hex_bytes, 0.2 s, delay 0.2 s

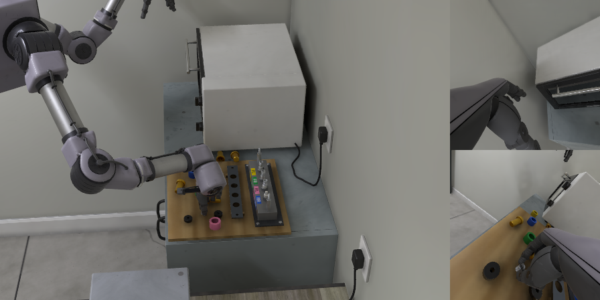R -68 1335 1517, -1 100 0, -8 0 100, 2, tips 15 34 125, 21 58 126, 5 43 74, -11 40 66, -27 38 59. L -240 1026 2212, 0 100 0, -82 0 -57, 96, tips 15 12 123, 26 -105 124, 5 -106 125, -16 -106 122, -40 -102 103. Base. Camera 1354, 0 59 80, 100 0 0

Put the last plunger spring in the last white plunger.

7E77FD7CE800800800FFF8008008008007F18028008017EA7FF8077F0800800800800800800800800800000800800800800800800800800800800800800800800800800800800
